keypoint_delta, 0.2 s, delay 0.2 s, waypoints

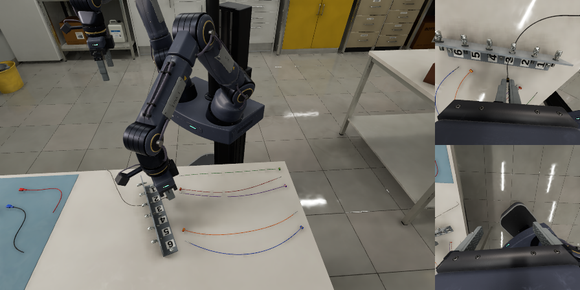R -394 379 848, 1 100 0, -19 0 98, 110. L -141 581 452, 13 99 8, -46 -1 89, 5. Camera 634, 0 66 75, 100 0 0

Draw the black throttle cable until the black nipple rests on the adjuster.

R501500500 L508500504508500498504500506
